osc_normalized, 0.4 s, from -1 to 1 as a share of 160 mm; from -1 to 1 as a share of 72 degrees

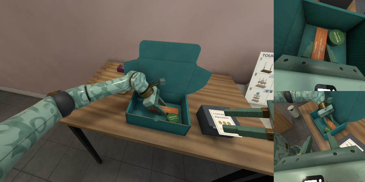R 425 -183 196, 28 78 -56, 94 -34 0, 50. L 569 -27 22, 0 -70 -72, -100 1 -1, 39. Base. Head 14 42. Camera 203 20 455, 72 18 -67, 24 -97 0

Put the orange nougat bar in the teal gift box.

[0.000, 0.000, 0.000, 0.000, 0.000, 0.000, 0.09, -0.002, -0.003, -0.015, 0.000, 0.000, 0.000, 0.08, 0.000, 0.000, 0.000, 0.000, 0.000]
